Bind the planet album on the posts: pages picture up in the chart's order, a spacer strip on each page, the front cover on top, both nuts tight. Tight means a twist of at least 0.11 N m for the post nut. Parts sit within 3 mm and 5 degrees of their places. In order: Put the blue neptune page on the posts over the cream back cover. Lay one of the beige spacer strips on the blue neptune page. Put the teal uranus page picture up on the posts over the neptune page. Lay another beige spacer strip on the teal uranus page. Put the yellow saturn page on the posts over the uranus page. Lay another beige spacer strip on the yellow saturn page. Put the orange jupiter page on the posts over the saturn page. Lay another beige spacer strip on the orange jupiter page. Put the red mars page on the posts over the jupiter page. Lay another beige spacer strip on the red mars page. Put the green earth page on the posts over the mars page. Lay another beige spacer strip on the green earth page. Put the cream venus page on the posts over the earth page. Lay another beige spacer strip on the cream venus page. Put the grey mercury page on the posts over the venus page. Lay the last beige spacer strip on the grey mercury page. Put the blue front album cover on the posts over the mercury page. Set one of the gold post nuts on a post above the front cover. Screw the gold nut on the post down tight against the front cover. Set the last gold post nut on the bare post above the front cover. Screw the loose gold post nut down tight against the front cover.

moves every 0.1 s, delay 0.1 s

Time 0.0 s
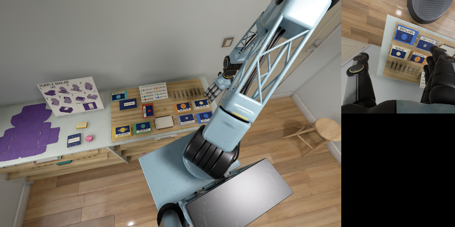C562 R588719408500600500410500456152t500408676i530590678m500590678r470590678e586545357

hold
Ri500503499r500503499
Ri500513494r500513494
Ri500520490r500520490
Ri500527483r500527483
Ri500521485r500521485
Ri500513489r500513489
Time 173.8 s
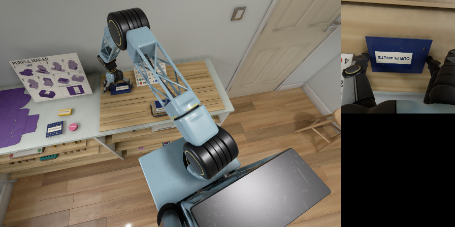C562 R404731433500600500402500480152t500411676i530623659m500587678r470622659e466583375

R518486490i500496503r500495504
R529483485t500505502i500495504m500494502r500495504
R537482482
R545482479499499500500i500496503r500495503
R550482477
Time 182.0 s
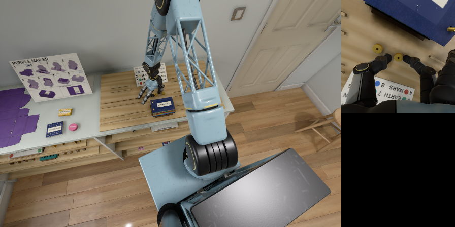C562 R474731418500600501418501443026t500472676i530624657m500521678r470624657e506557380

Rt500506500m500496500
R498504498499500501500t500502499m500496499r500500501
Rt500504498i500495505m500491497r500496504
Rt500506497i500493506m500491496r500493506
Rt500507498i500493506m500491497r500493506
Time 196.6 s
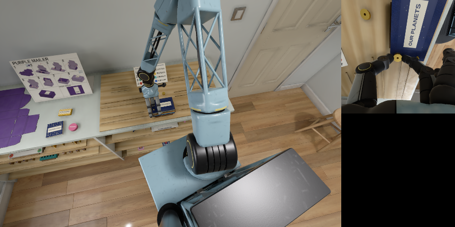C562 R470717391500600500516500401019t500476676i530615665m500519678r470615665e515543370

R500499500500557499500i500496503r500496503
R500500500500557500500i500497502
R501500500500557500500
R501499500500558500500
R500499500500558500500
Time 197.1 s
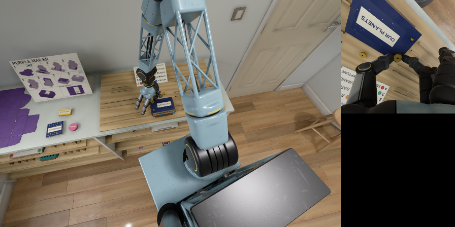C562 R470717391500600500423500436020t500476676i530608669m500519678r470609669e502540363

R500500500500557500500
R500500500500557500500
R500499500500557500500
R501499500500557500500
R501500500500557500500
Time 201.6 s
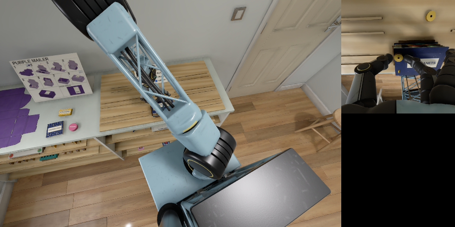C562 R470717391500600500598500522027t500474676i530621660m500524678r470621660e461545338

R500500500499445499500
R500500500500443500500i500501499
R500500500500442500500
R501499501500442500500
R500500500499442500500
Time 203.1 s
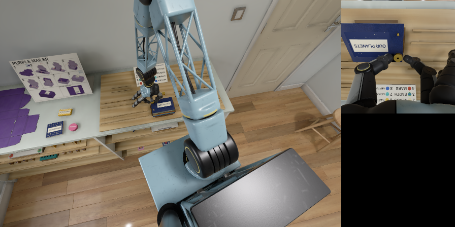C562 R470717391500600500404500473027t500474676i530625657m500524678r470625657e496539360

R501500500500442500500e523503512
R500500500500442500500
R500500500499443500500
R500500500499443500500e526507515
R501500500500444501500
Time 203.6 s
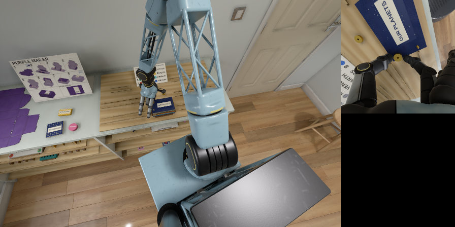C562 R470717391501600500478500403027t500474676i530625657m500524678r470625657e509541367

R500500499500446501500
R500501499500453500500
R500501501500461500500
R500500500500471500500
R500500500500481501500
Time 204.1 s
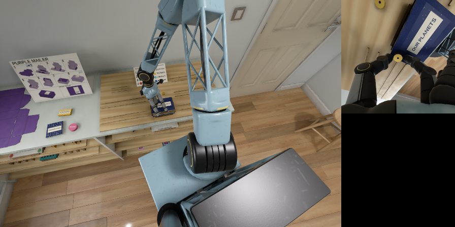C562 R470717391500600500564500423027t500474676i530625657m500524678r470625657e521546374

R500500500500491501500
hold
hold
R500500499500503500500t500503500m500497500
R500500499500505500500t500505500m500494500
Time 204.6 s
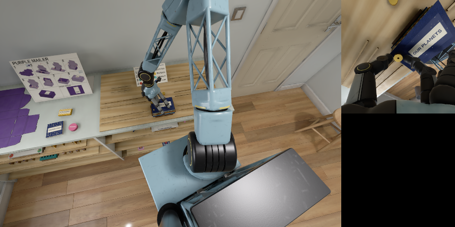C562 R470717391500600500577500436027t500474676i530625657m500524678r470625657e524547375

R500499499500508500500t500505500
R500499500500510500500t500501500m500499500
R500500500500515500500t500503499i500498502m500495498r500497502
R500500500500522500500i500494505m500494497r500493506
R500500500500530499500t500505498i500493506m500493497r500493506
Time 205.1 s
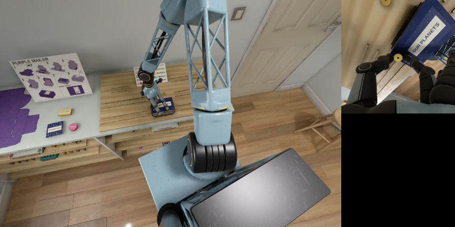C562 R470717391500600500565501424022t500476676i530624657m500521679r470624658e522546374

R500500500499538499500i500492506m500494498r500492506
R500500500500546500500i500492506r500492506
R501499500500552500500i500493505r500493505
R500499499500555500500i500494504r500494504
R500500500500557500500
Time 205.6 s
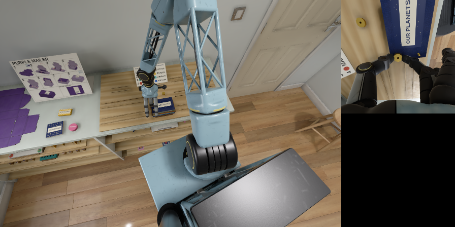C562 R470717391500600500496500400019t500477676i530613666m500520678r470612667e512542369

R500500500500557500500i500497502
R500499500500557499500
R500499500500558499500
R500500500500558500500
R500500500500557500500
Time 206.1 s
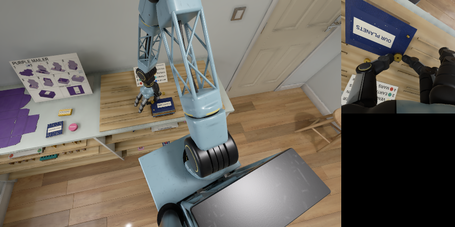C562 R470717391500600500411500455019t500477676i530609669m500520678r470609669e499540362

R500499500500557500500
R500499500500557500500
R500499499500557500500e477500486
R500500499500557500500
R500500499500558500500
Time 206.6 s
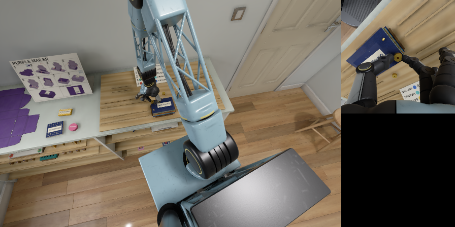C562 R470717391500600500417500556019t500477676i530608669m500520678r470609669e488539355

R500500500500558500500
R500500500500557500500
R500499500500557500500
R500499499501557500500
R500500500501557500500
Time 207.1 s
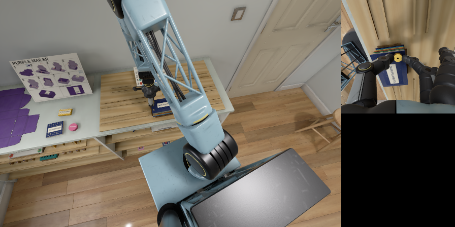C562 R470717391500600499509501600019t500477676i530608669m500520678r470609669e477540349

R500500499500557500500
R500500499500556500500
R500500500500555500500
R500500500500553500500
R500500500500551500500e473511482
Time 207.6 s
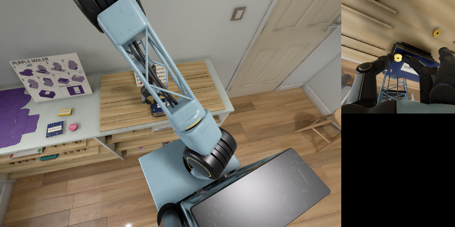C562 R470717391500600500591500542019t500478675i530608669m500520678r470609669e464543341

R500500500501550500500
R499500499501549500500
R500500500500548500500
R500500500500547500500r500499501
R500500500500546500500
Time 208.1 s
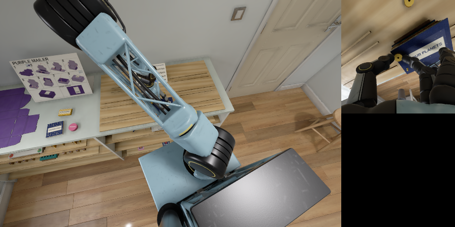C562 R469717390500600500588500453019t500478675i530608669m500520678r470609669e452549333

R500500500500544500500e481513486
R500500500500541500500
R499500500500534500500
R500500500500525500500
R500500500500515500500
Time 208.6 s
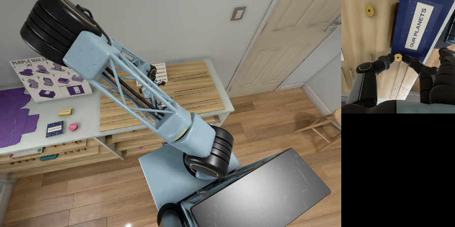C562 R470717390500600500531500405019t500478675i530608669m500520678r470608670e443555326

hold
Rt500502500r500500499
Ri500501500r500501499
Ri500501499m500495499r500502499
R500500500500498500500t500501499m500498499r500501500
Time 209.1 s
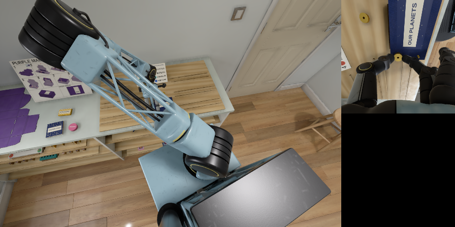C562 R469717390500600500518500402019t500478676i530609669m500520678r470608669e442556325

R500500500500495500500t500500499i500499500m500501500r500499501
R500500500500490500500t500499500r500498501e502498501
R500500500500484500500t500499500m500501500
R500500500500476500500t500499500m500501500
R501500500500466500500t500498500m500502500
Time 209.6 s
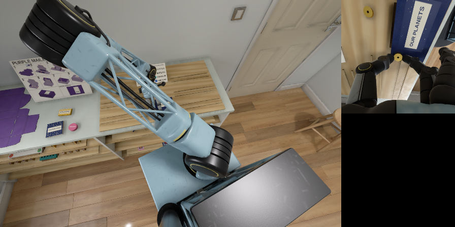C562 R470717390500600500537500407021t500477675i530608669m500522678r470607670e443555326

R501500500500459500500t500497500m500502500e514490511
R501500500500456500500m500502500
R500500500500454500500i500501500r500501499
R500500500500452500500i500508495r500509494
R500500500500451499500i500511492r500513491
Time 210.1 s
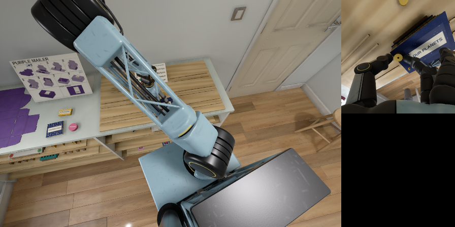C562 R470717390500600500591500460027t500474676i530610668m500524678r470608669e451549332

R500500500500451499500t500499500i500511491r500512491
R500500500499450500500i500509493r500508493
R501499500499449500500r500505496
R501500500500447500500i500503498r500504497e523491515
R500500500500445500500
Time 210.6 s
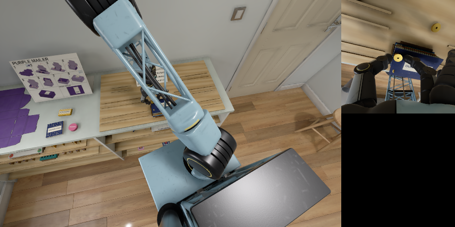C562 R469717390500600500587500549028t500473676i530624657m500524678r470624658e463544340

R500500500499443500500
R501499501499442500500
R501499500500442500500
R500500499500442500500
R500500500500442500500
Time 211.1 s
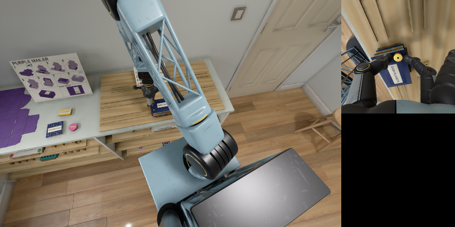C562 R470717391500600500499500600028t500473676i530624657m500524678r470625657e476540348

R500500501499443500500
R500500500499443500500
R500500500500442500500
R500500500500442500500
R500500500500442500500
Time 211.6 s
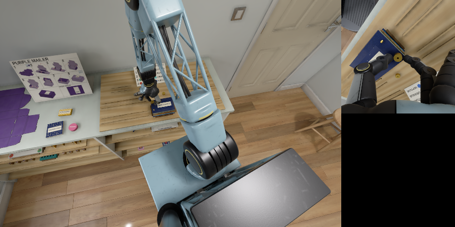C562 R470717391500600500412500547028t500473676i530624657m500524678r470625657e488539355

R500500500500442500500
R500500500500442500500e520501511
R501500500499442500500
R500500500499442500500
R500500500500443500500
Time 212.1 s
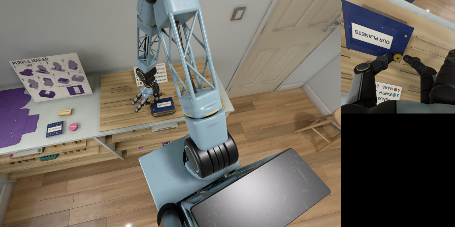C562 R470717391500600500417500444028t500473676i530624657m500524678r470625657e499540361

R500500500500443500500e521504512
R500500499500442500500
R501501500500442501500
R501501500500443501500
R500500500500447500500
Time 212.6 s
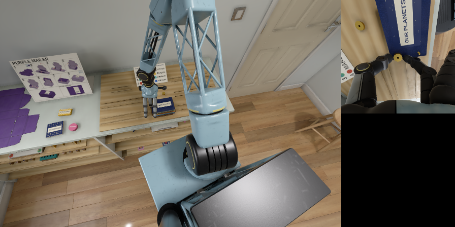C562 R470717391500600500509500400028t500473676i530624657m500524678r470625657e511542368

R499500499500453500500e521508511
R500500500500461500500
R501500500500471500500
R500500500500481500500
hold
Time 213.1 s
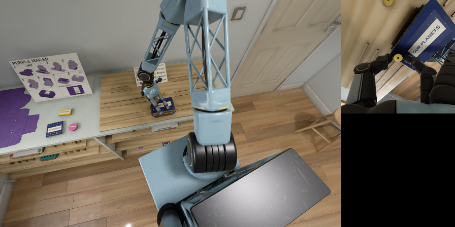C562 R470717391500600500573500432028t500473676i530624657m500524678r470625657e522546374

R500500500500498500500
hold
R500500500
Rt500502500m500497500
R500500499500503501500t500504500m500494500
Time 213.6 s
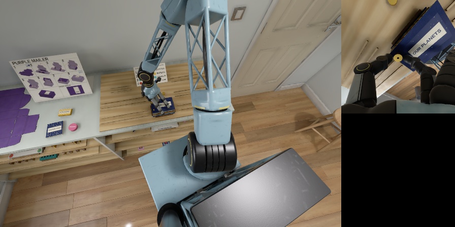C562 R470717391500600500576500435028t500473676i530624657m500524678r470625657e523546374

R501500499500505501500t500504500
R501499500500508500500t500504500m500499499
R500500500499512499500t500501500m500497499
R500500500499517500500t500503499i500497502m500494498r500497503
R501500500500523500500i500495505m500493498r500494505
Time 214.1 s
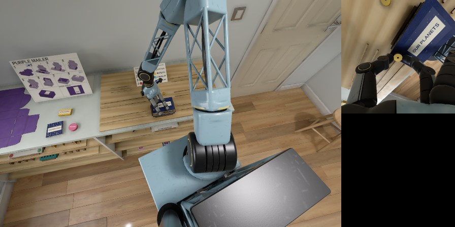C562 R470717391500600500566500425022t500476676i530624657m500521678r470625657e522546374

R500500500500532500500i500494505r500493506
R499500500500540500500i500492506r500494505
R500500500500548499500t500503499i500493505r500494504
R500499500500554499500t500503499i500494504r500496503
R499499500500557500500i500494504r500496502
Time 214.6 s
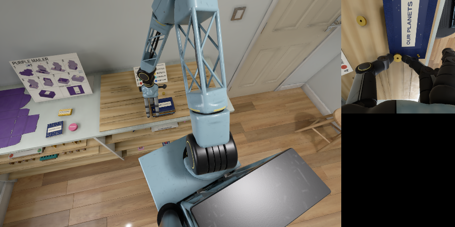C562 R470717391500600500501500400019t500476676i530614666m500519678r470615665e513543369

R500499500500558500500r500495503
R500500500500559500500
R500500500500559499500i500498501m500496499r500496502
R500500500500558499500
R500500500500558500500
